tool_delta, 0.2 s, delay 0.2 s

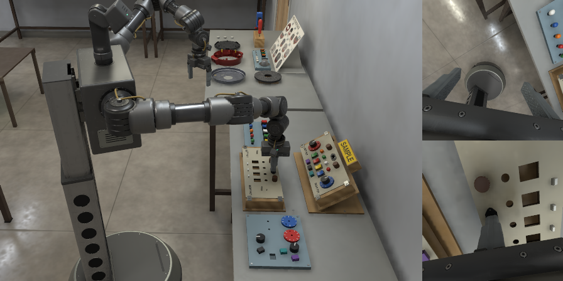R 261 1005 1345, 0 100 0, -100 0 2, 0. L -53 800 1764, 0 100 0, 71 0 -70, 110. Camera 1069, 0 54 84, 100 0 0

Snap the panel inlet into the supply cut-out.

R501500519 L500500500
